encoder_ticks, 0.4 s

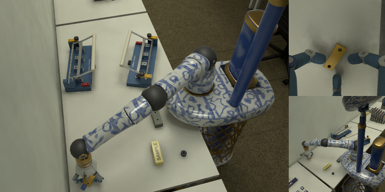R joints -37 79 -36 44 40 64 52, 644 274 15, 3 2 -100, 75 -66 1, 46, tips 0 -31 133, 26 16 133, -27 16 133. Torso joints 572. Base. Camera 523 773 1158, -15 -60 -78, -97 25 0
1623,2941,1637,2546,2507,2780,2638,46,0,-31,133,26,16,133,-27,16,133,572,0,0,2048

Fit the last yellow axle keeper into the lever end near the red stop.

1630,2965,1642,2526,2508,2773,2646,46,0,-31,132,27,16,132,-28,15,132,572,0,0,2048
